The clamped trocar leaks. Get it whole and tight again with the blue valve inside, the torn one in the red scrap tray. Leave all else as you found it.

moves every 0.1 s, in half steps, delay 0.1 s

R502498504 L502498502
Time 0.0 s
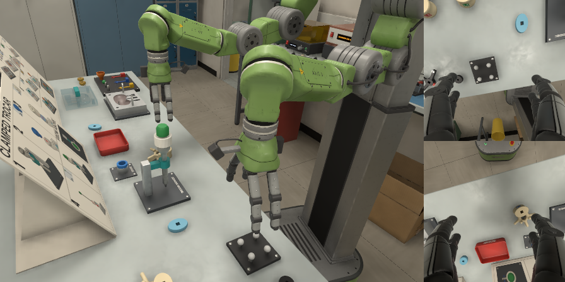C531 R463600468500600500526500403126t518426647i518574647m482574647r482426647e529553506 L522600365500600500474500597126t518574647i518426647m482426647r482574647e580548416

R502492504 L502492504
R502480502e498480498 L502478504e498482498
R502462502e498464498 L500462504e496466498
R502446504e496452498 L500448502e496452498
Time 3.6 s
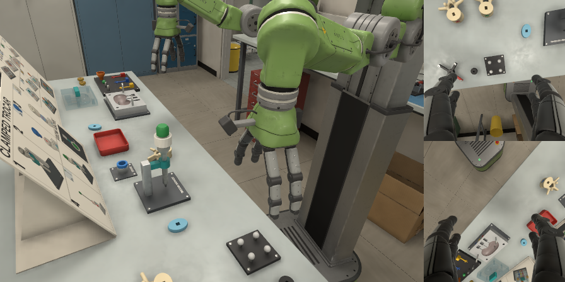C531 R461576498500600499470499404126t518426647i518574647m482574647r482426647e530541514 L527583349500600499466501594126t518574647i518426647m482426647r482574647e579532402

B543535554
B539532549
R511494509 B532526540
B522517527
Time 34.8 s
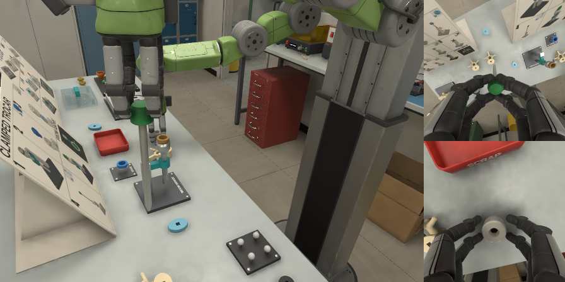C531 R457626474500600500479500598041t518471647i518528647m482529647r482471647e532549493 L478540339500600500494500600001t519510645i518493645m482495645r482506646e542500376

R504422496
R506404483
R508398465
R512404444e490470481
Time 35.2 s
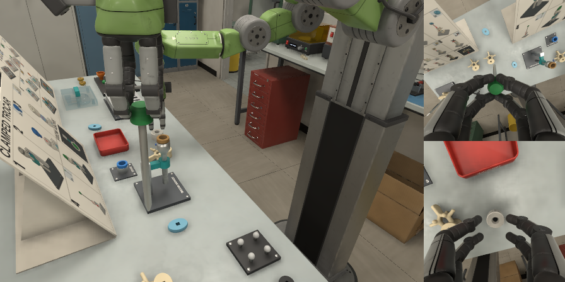C531 R458610472499600500479500598041t518471647i518528647m482529647r482471647e533543492 L478540339500600500494500600001t519510645i518493645m482495645r482506646e542500376

R513412426e485478474
R516426412
R517438403
R520448397
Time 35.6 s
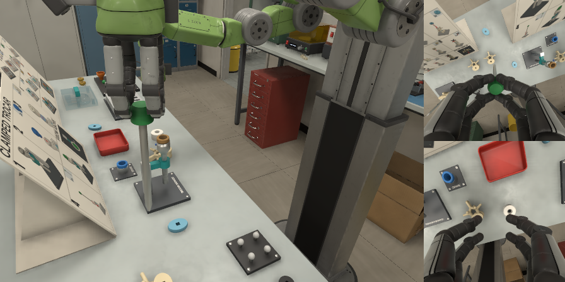C531 R460593456499600500479500598041t518471647i518528647m482529647r482471647e531538486 L478540339500600500494500600001t519510645i518493645m482495645r482506646e542500376

R522456395
R522462393
R522468393
R521472389
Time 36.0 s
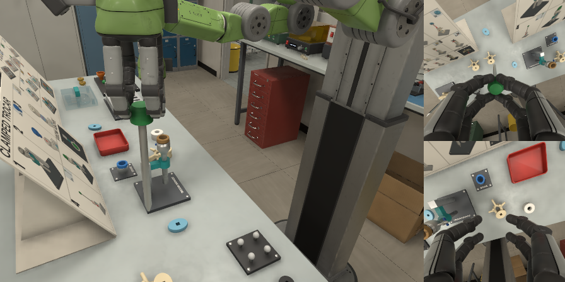C531 R464585434500600501479499598041t518471647i518528647m482529647r482471647e527534476 L478540339500600500494500600001t519510645i518493645m482495645r482506646e542500376

R521476389
R518480397
R516486412
R514496434
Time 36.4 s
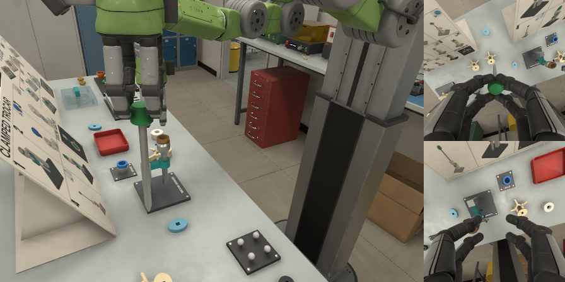C531 R468581412500600501479499598041t518471647i518528647m482529647r482471647e522530463 L478540339500600500494500600001t519510645i518493645m482495645r482506646e543500376

R509506459
R506514483
R502512496
R500506502
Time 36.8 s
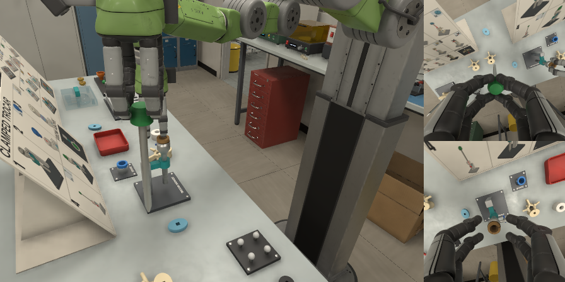C531 R469583404500600501479499598041t518471647i518528647m482529647r482471647e522530460 L478540339500600500494500600001t519510645i518493645m482495645r482506646e543500376

R500502504
hold
hold
hold
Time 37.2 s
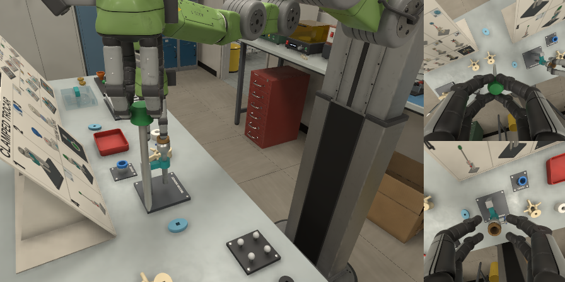C531 R469583404500600500479500598041t518471647i518528647m482529647r482471647e522530460 L478540339500600500494500600001t519510645i518493645m482495645r482506646e543500376

hold
hold
R503498506
hold
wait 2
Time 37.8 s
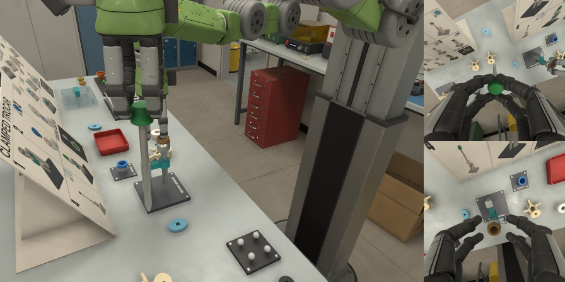C531 R469583404500600500479500598041t518471647i518528647m482529647r482471647e522531460 L478540339500600500494500600001t519510645i518493645m482495645r482506646e543500376

R502512502t500503500i500496500m500497500r500503500
R502524502t500505500i500494500m500495500r500505500
R502528502t500505500i500494500m500495500r500505500
R502520502t500505500i500494500m500495500r500505500
R502514504t500505500i500494500m500495500r500505500
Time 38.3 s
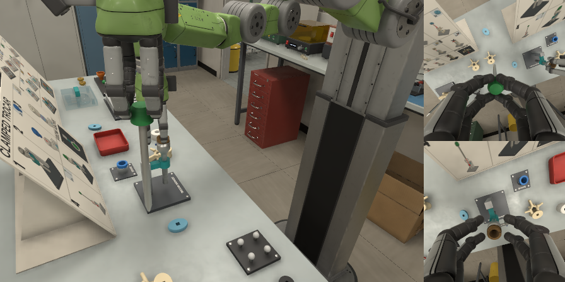C531 R469587404500600500479500598030t518476647i518523647m482524647r482476647e522533460 L478540339500600500494500600001t519510645i518493645m482495645r482506646e543500376

R502508504t500505500i500494500m500495500r500505500
Rt500505500i500494500m500495500r500505500
Rt500505500i500494500m500499500r500499500
Rt500505500i500494500m500500499r500499500
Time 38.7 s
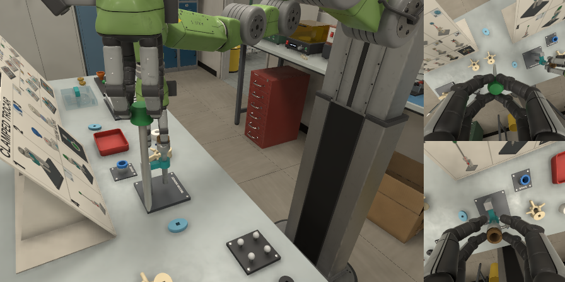C531 R469589404500600500479500598017t518483647i518516647m482521647r482479647e522534460 L478540339500600500494500600001t519510645i518493645m482495645r482506646e543500376

Rt500505500i500494500
Rt500505500i500494500
Rt500505500i500494499
Rt500505500i500494500m500500501
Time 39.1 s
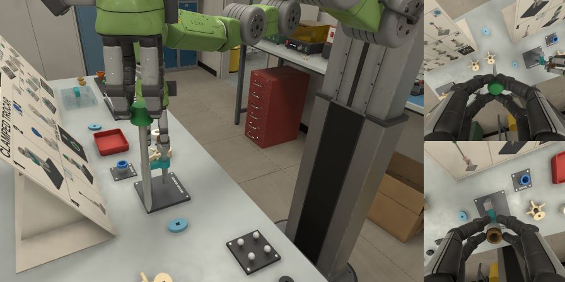C531 R469589404500600500479500598004t518489647i518509647m482521646r482478647e522534461 L478540339500600500494500600001t519510645i518493645m482495645r482506646e543500376

Rt500505500i500496500
Rt500501499i500498499m500499500r500503499
Rt500504498i500494497m500493498r500508498
Rt500502498i500495497m500495498r500506498
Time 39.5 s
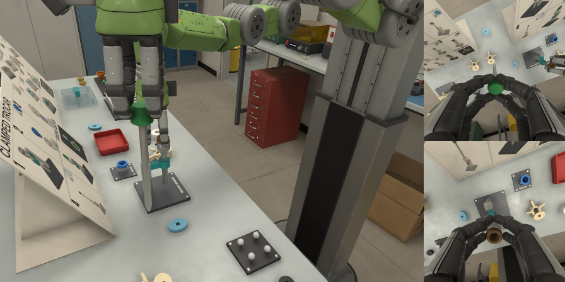C531 R469589404500600500479500598000t518492647i518506647m482522647r482478647e522534461 L478540339500600500494500600001t519510645i518493645m482495645r482506646e543500376

Rt500503499i500495498m500495499r500506499
Ri500495498m500495499
R502498502
hold
Rr500506498
hold
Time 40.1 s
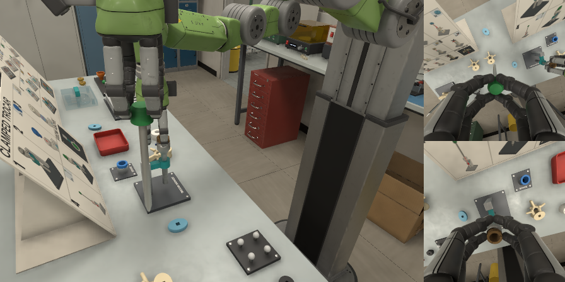C531 R469589404500600500479500598000t518492646i518505647m482521647r482479647e522534460 L478540339500600500494500600001t519510645i518493645m482495645r482506646e543500376

hold
hold
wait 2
Rm500495498
Ri500496498
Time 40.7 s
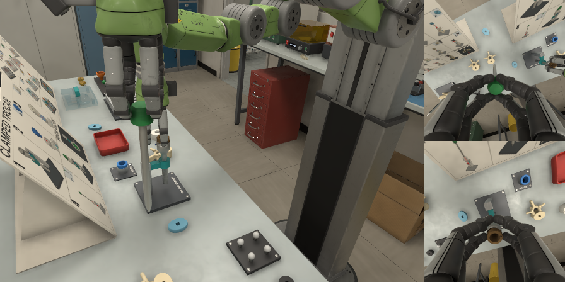C531 R469589404500600500479500598000t518492646i518505647m482521647r482480647e522534460 L478540339500600500494500600001t519510645i518493645m482495645r482506646e543500376

hold
hold
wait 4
R502482502
R500466504
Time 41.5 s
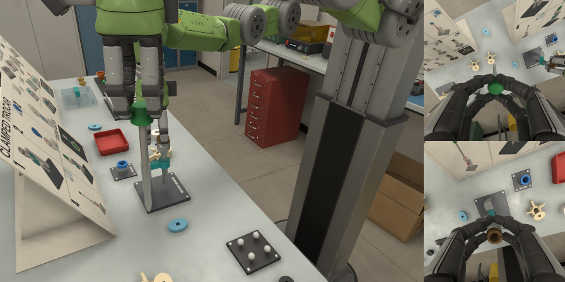C531 R469589404500600500479500598000t518493646i518505646m482521646r482480647e522533460 L478540339500600500494500600001t519510645i518493645m482495645r482506646e543500376

R499458506
R493464513t500502499
R481476528
R465492546
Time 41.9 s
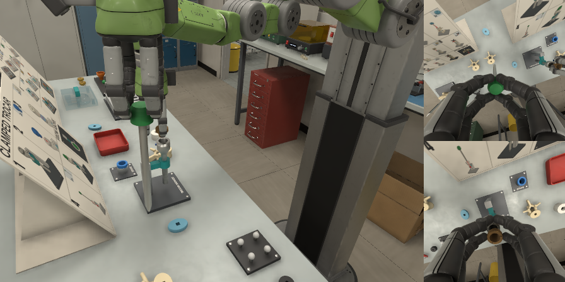C531 R468582405500600500479500598000t518492646i518505646m482521646r482480647e521530461 L478540339500600500494500600001t519509645i518493645m482495645r482506646e543500376

R447506567
R437514578
R433518584
R433520584
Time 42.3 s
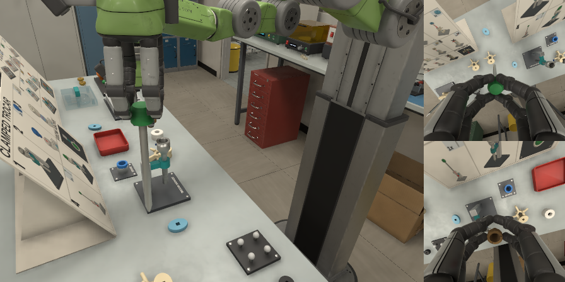C531 R457583419500600500479500598000t518492646i518505646m482521646r482480647e516531467 L478540339500600500494500600001t519509645i518493645m482495645r482506646e543500376

R435522584
R435526582
R437532580
R437536580
